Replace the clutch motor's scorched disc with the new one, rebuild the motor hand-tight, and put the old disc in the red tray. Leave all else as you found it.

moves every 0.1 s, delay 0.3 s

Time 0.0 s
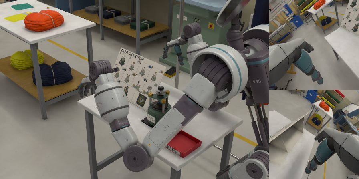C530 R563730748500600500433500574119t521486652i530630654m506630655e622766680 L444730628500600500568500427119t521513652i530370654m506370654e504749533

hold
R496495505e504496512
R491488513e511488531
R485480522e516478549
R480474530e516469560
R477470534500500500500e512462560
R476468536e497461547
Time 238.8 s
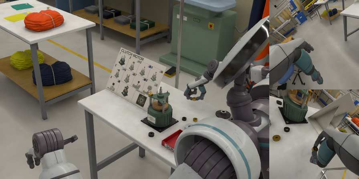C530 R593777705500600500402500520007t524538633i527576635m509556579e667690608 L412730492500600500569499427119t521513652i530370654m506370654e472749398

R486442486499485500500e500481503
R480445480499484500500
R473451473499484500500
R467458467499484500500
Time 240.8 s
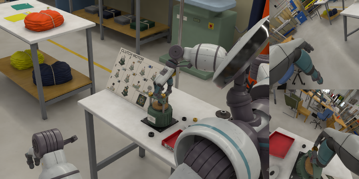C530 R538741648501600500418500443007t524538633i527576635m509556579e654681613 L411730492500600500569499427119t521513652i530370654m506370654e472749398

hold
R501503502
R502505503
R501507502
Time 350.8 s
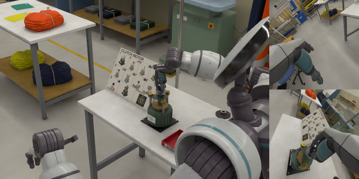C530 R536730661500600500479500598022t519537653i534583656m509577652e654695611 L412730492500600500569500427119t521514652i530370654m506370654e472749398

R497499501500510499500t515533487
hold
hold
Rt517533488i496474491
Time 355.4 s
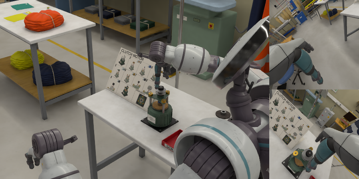C530 R539722662500600500549500587074t521492654i521619655m508555593e637688615 L411730492500600500569499427119t521514652i530370654m506370654e472749398

R565500511500485505500t500511500i500489500
R565502511500484505500t500510500i500489500
R565501512500484505500t500510500i500489500
R565502511500484505500t500510500i500495500
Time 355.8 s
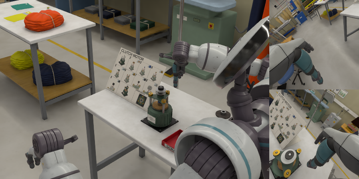C530 R563722667495600502531499595054t522505654i522606655m508555593e668683609 L412730492500600500569500427119t521514652i530370654m506370654e472749398

R565504511499484506500t500510500i500496500
R565509512499483506500t500502500i500495500m500500499
R563516512499481506500t501512498i502482497m500500497
R560524511499480507500t500500499i500499500m501500500e533471465
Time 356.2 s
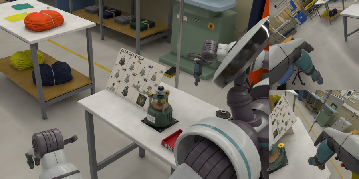C530 R589723671489599501508500600036t522518653i522594655m508554593e699671594 L412730492500600500569500427119t521514652i530370654m506370654e472749398

R552531510498481507500t500503500i500501500m500500501e521480475
R541534510498483506500t500497501i499509501e511489486
R533538508498483505500t500499501e504499495
R526538508499484506500
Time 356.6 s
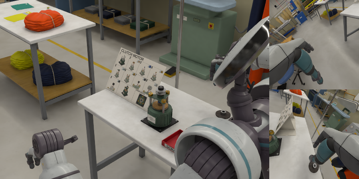C530 R615729675482598496481501598020t522527652i523582653m509554591e717656578 L412730491500600500569500427119t521514652i530370654m506370654e472749398

R521545505498485505500
R517550504498485504500
R512553504498484504500
R506554502498485504500
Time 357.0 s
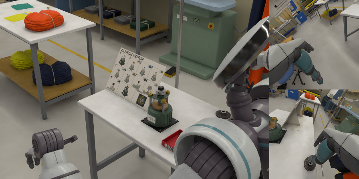C530 R629743678477597489457500590028t522524653i522591654m508554593e719655575 L411730491500600500569500427119t521514652i530370654m506370654e472749398

R502548501498487503500
R501535501498491502500
R500518500
R500505499500499500500
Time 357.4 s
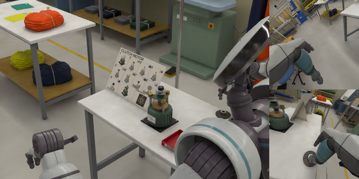C530 R635765680475595480439500579028t522524654i522591654m508554593e713664582 L412730491500600500569500427119t521514652i530370654m506370654e472749398

hold
hold
hold
hold
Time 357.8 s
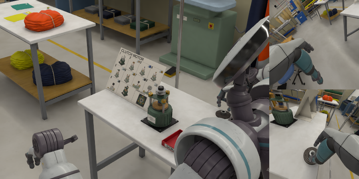C530 R635775680475594477433500574028t522524654i522591654m508554593e709669586 L412730492500600500569500427119t521514652i530370654m506370654e472749398

hold
R500509500
R499517500
R498522499
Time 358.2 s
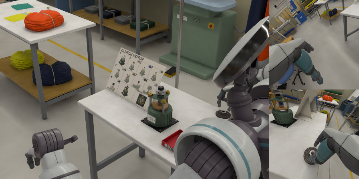C530 R635775680475594477433500574028t522524654i522591654m508554593e709669586 L412730492500600500569500427119t521514652i530370654m506370654e472749398

R498518500
R500511500
R501504500
hold
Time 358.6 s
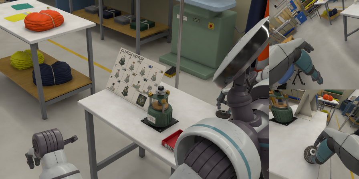C530 R635780679475594477433500574028t522524654i522591654m508554593e707671587 L412730491500600500569500427119t521514652i530370654m506370654e472749398

hold
hold
Rt500503500
Rt500507500i500496501
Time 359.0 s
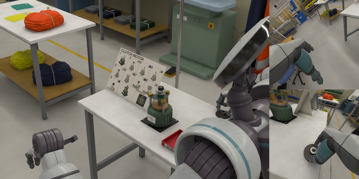C530 R635783679475594477433500574028t522524654i522591654m508554593e706673588 L412730491500600500569500427119t521514652i530370654m506370654e472749398

hold
Rt499506500i500495500
Rt500505500i501494500
Rt500505500i501493500
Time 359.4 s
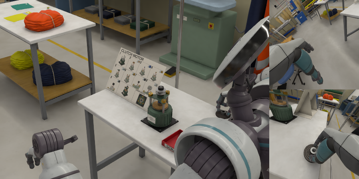C530 R635783679475594477433500574023t522529654i522590655m508554593e706673588 L412730492500600500569500427119t521514652i530370654m506370654e472749398

Rt500499500i501494500
Rt500501499i500498499
Rt500508498i500493498m500500499
Rt501516496i501487496m500499496
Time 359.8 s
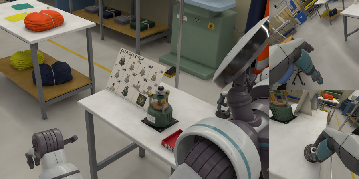C530 R635783679475594477433500574015t522534654i523584655m508554593e706673588 L412730491500600500569500427119t521514652i530370654m506370654e472749398

R500499500t502519495i503483495
R500494500m500500496
R500488500m500500496
R500478500m500500496
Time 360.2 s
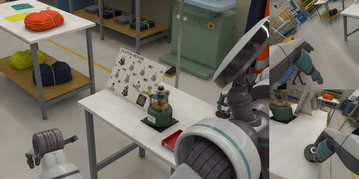C530 R635783679475594477433500574012t521535653i523582654m508554590e706673588 L412730492500600500569500427119t521514652i530370654m506370654e472749398

R501473500m500500496
R501480500
Rm500500496
hold
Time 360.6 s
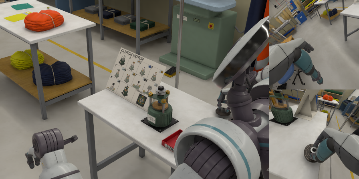C530 R634777680475594477433500574011t522536653i524581654m509554585e708671587 L412730492500600500569499427119t521514652i530370654m506370654e472749398

Rm500501497
hold
R500498500
R500488500m500501498
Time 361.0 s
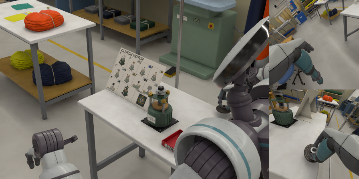C530 R635774679475594477433500574012t522536653i524581654m509554581e709668586 L412730492500600500569500427119t521514652i530370654m506370654e472749398

R498478498
R487475486
R474479472
R464485463
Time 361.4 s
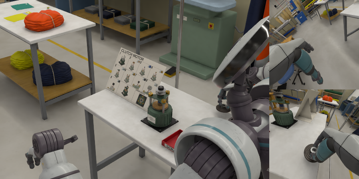C530 R634771680475594477433500574012t522536653i524582654m509556579e710668585 L412730492500600500569499427119t521514652i530370654m506370654e472749398

R459490459
R457495457
R458497457
R458498458e502500499
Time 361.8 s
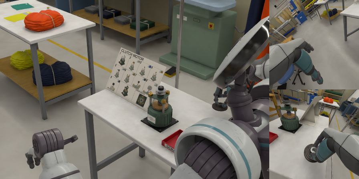C530 R623763668475594477433500574012t522536653i524581654m509556578e714662581 L412730491500600500569500427119t521514652i530370654m506370654e472749398

R457498457e500504501
R456499457
R457499458
R458501458
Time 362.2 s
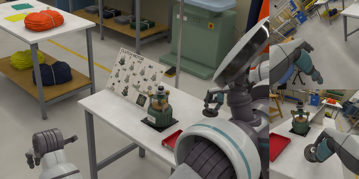C530 R605762650475594477433500574012t522536653i524581654m509556578e716660579 L412730492500600500569499427119t521514652i530370654m506370654e472749398

R458501458500500500500
R457503457
R457504458
R458507459
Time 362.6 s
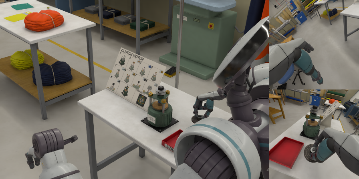C530 R587762632475594477432500574012t522536653i524582654m509556578e714663582 L412730492500600500569499427119t521514652i530370654m506370654e472749398

R460511461
R469517469
R479520479
R490513490
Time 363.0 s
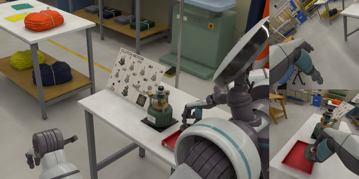C530 R569764614475594477432500573012t522536653i524581654m509556578e707670587 L412730492500600500569499427119t521514652i530370654m506370654e472749398

hold
hold
hold
R500500500
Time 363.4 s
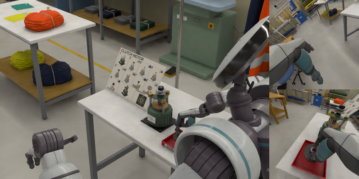C530 R561771606475594476432500573012t522536653i524581654m509556578e701679592 L412730492500600500569499427119t521514652i530370654m506370654e472749398

hold
hold
Rt503517496i502484496
hold
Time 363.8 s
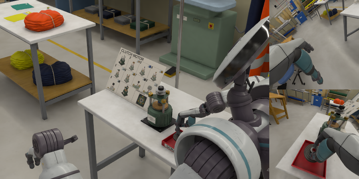C530 R561770606475594476432500573012t522536653i524581654m509556578e701679592 L412730492500600500569500427119t521514652i530370654m506370654e472749398

hold
hold
hold
hold
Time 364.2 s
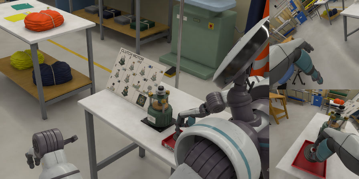C530 R561770606475594476432500573012t523536653i523582655m509556578e701679592 L412730492500600500569500427119t521514652i530370654m506370654e472749398

R500502500e498497502
R500511502
R499520504
R499525502
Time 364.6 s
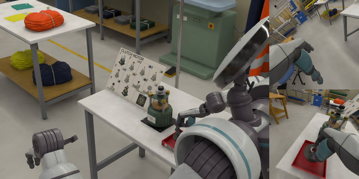C530 R561771606475594476432500573012t523536653i523582655m509556578e701679592 L412730492500600500569500427119t521514652i530370654m506370654e472749398

R499521502t500516495i502483495
R500517501
R500513501
R500507500
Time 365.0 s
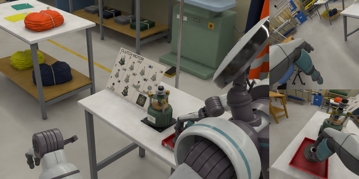C530 R561779607475594476432501573012t523536653i523582655m509556578e698681593 L412730492500600500569499427119t521514652i530370654m506370654e472749398

hold
hold
hold
hold
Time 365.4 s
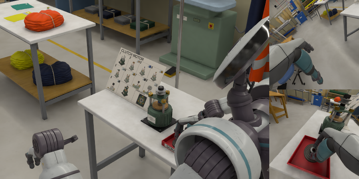C530 R561782608474594476432500573012t523536653i523581654m509556578e697684594 L412730491500600500569500427119t521514652i530370654m506370654e472749398

hold
hold
hold
R500501500500500499500t500508498i501492498
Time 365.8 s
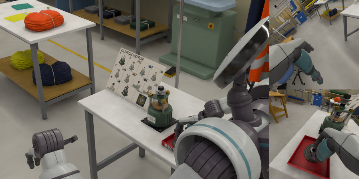C530 R561783608474594476432500573012t523535653i523581654m509556578e697684594 L412730491500600500569500427119t521514652i530370654m506370654e472749398

R500499500t500501500i500499500
Rt500499500i500501500
R500499500
Rt500499500i500501500
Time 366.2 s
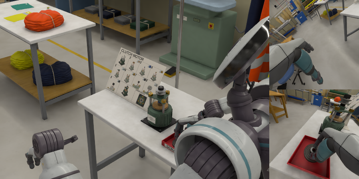C530 R561782608475594476432500573013t523535653i523582654m509556578e697684594 L412730491500600500569500427119t521514652i530370654m506370654e472749398

R500498500
R500491500500499500500t500495500i499505500m500500501
R500481500t500491500i499509500m500499507
R500470500t499488500i499511500
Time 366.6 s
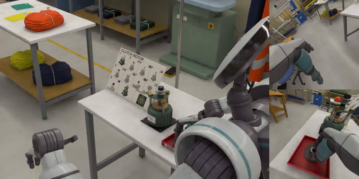C530 R561782608475594476432501573016t523533653i523583655m509556578e697684594 L412730492500600500569500427119t521514652i530370654m506370654e472749398

R500463499t499488500i499512500m500500507
R500457498t499488500i499511500m500500507
R501453498i500508500m500500507
R503451497500500500500
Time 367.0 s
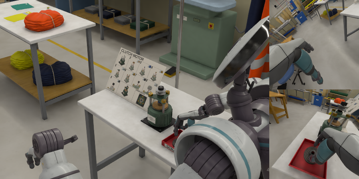C530 R561773608475594476432500573031t522523653i522594655m509555585e699680593 L412730492500600500569500427119t521514652i530370654m506370654e472749398

R504451495
R504456493500501500500m500500501
R504465493
R502480496
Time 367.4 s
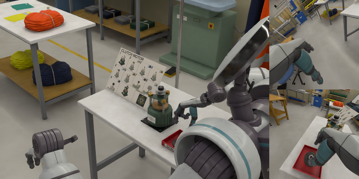C530 R562753607475594477432500573045t521513653i521603655m509555592e704673590 L412730492500600500569500427119t521514652i530370654m506370654e472749398

R500493499
hold
hold
hold
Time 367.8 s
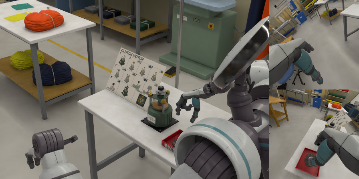C530 R563741604475594477432500574046t521513653i522603655m508555593e708667587 L412730491500600500569500427119t521514652i530370654m506370654e472749398

hold
hold
hold
hold
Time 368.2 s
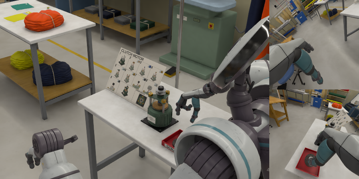C530 R563741604475594477432500574046t521513653i522603655m508555593e708667587 L412730492500600500569500427119t521514652i530370654m506370654e472749398

hold
hold
hold
hold
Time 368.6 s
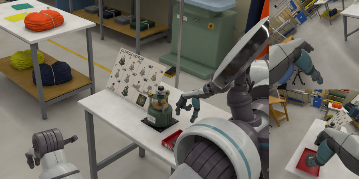C530 R563741604475594477432500574046t521513653i522603655m508555593e708667587 L412730492500600500569500427119t521514652i530370654m506370654e472749398

hold
hold
hold
hold
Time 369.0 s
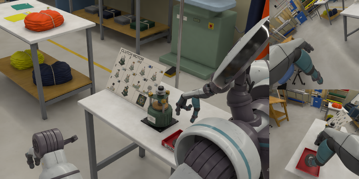C530 R563741604475594477432500574046t521513653i522603655m508555593e707667587 L412730492500600500569500427119t521514652i530370654m506370654e472749398

hold
hold
hold
hold
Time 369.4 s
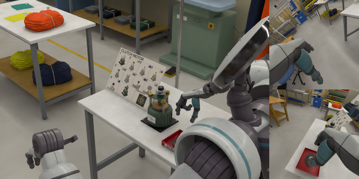C530 R563741604475594477432500574046t521513653i522603655m508555593e707667587 L412730492500600500569500427119t521514652i530370654m506370654e472749398

hold
hold
hold
hold
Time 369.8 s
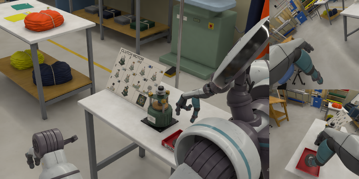C530 R563741604475594477432500574046t521513653i522603655m508555593e707667587 L412730492500600500569500427119t521514652i530370654m506370654e472749398

hold
hold
hold
hold
